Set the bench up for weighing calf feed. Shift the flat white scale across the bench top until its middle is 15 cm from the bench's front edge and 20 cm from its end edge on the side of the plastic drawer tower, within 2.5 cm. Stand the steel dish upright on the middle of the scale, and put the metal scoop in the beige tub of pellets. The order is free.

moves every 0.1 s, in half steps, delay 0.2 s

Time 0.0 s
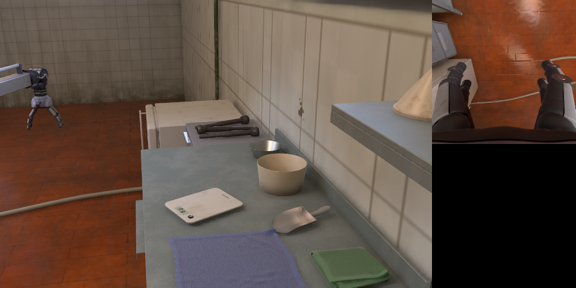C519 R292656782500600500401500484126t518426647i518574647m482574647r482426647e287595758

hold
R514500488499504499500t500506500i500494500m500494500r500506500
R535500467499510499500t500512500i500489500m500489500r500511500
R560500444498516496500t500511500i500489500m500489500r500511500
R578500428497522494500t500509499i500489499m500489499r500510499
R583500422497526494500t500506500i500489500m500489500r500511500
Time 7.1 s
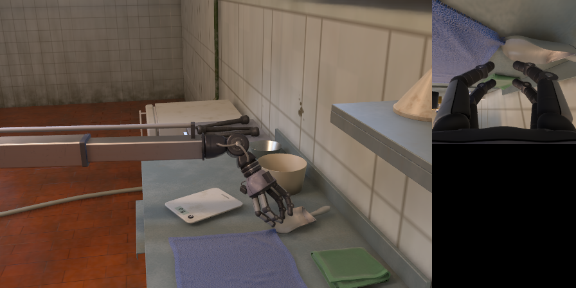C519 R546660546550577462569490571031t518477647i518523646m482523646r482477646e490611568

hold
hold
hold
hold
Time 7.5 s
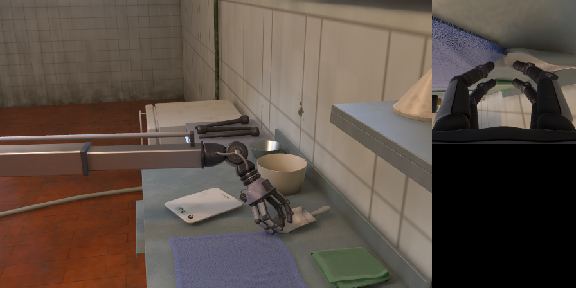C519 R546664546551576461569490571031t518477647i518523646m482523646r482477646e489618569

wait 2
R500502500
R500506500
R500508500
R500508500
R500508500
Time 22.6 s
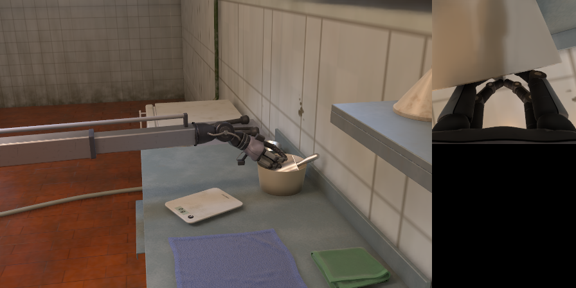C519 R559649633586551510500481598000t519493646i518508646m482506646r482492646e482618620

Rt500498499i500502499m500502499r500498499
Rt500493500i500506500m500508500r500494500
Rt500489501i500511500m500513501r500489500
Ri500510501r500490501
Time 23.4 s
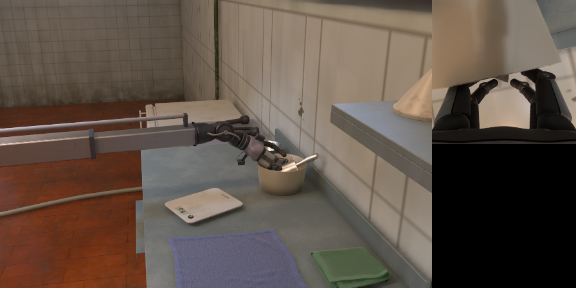C519 R558649633586550510500481598024t519480646i518520646m482520646r482480647e481618620

hold
hold
hold
hold
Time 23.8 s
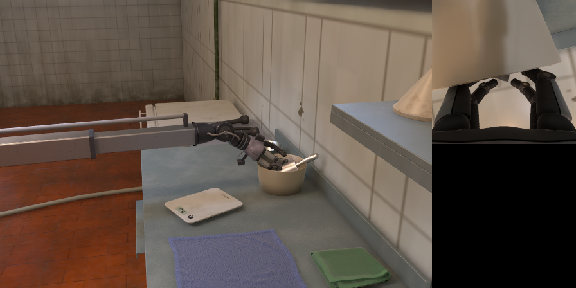C519 R558649633586550510500481598025t519479647i518520646m482521646r482479647e481618620

hold
hold
hold
hold
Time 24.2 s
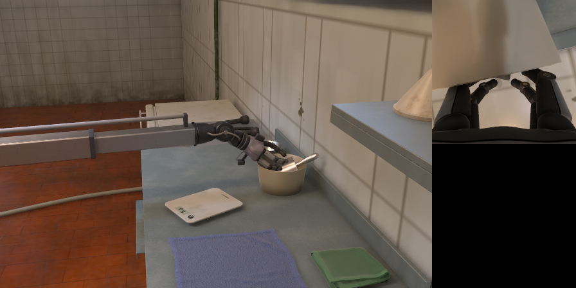C519 R558649633586550510500481598025t519479647i518521647m482521646r482479647e481618620

hold
hold
hold
hold
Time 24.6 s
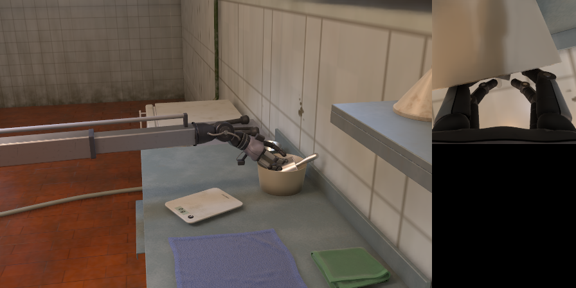C519 R558649633586550510500481598025t519479647i518521647m482521646r482479647e481618620

hold
hold
hold
hold
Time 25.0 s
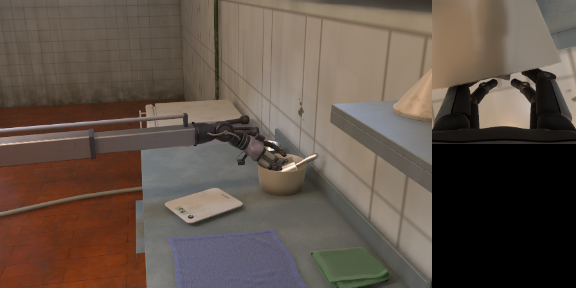C519 R558649633586550510500481598025t519479647i518521647m482521646r482479647e481618620

hold
hold
hold
hold
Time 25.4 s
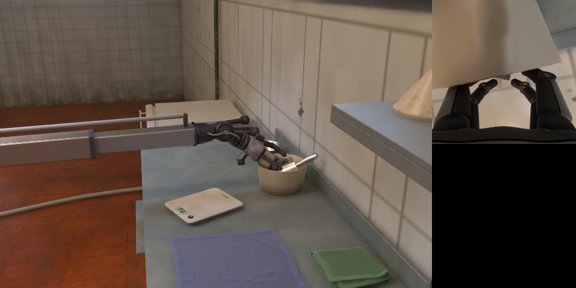C519 R558649633586550510500481598025t519479647i518521647m482521646r482479647e481618620

hold
hold
hold
hold
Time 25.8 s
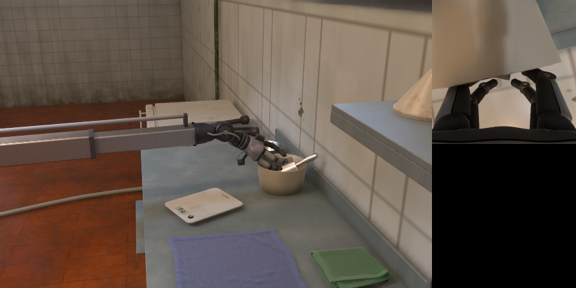C519 R558649633586550510500481598025t519479647i518521647m482521646r482479647e481618620

hold
hold
hold
hold
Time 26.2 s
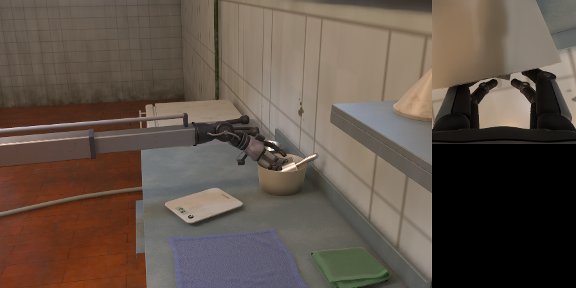C519 R558649633586550510500481598025t519479647i518521647m482521646r482479647e481618620

hold
hold
hold
hold
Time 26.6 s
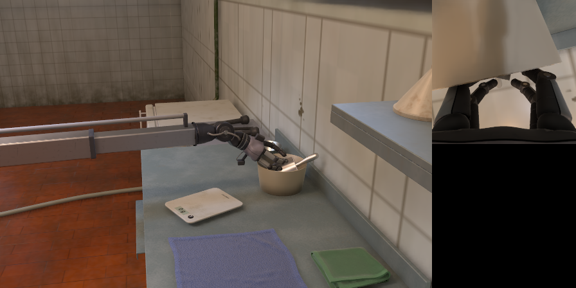C519 R558649633586550510500481598025t519479647i518521647m482521646r482479647e481618620

hold
hold
hold
hold
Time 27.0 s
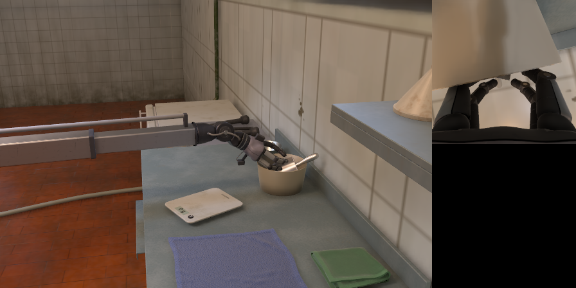C519 R558649633586550510500481598025t519479647i518521647m482521646r482479647e481618620

hold
hold
hold
hold
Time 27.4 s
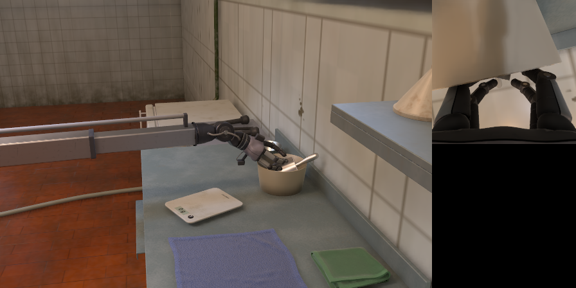C519 R558649633586550510500481598025t519479647i518521647m482521646r482479647e481618620

hold
hold
hold
hold
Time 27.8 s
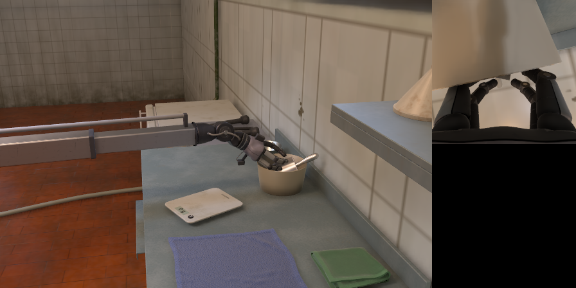C519 R558649633586550510500481598025t519479647i518521647m482521646r482479647e481618620

hold
hold
hold
hold
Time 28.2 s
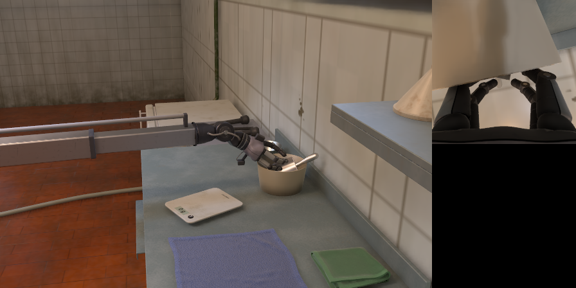C519 R558649633586550510500481598025t519479647i518521647m482521646r482479647e481618620

hold
hold
hold
hold
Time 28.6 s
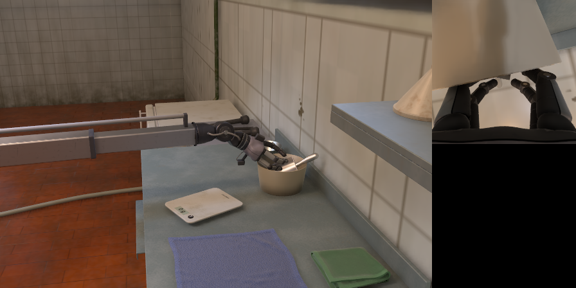C519 R558649633586550510500481598025t519479647i518521647m482521646r482479647e481618620

hold
hold
hold
hold
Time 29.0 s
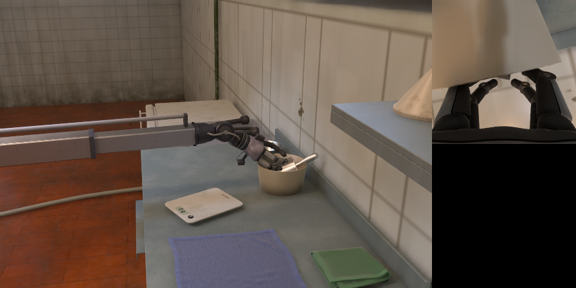C519 R558649633586550510500481598025t519479647i518521647m482521646r482479647e481618620

hold
hold
hold
hold
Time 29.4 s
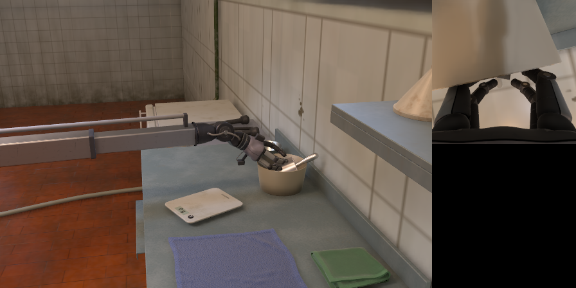C519 R558649633586550510500481598025t519479647i518521647m482521646r482479647e481618620

hold
hold
hold
hold
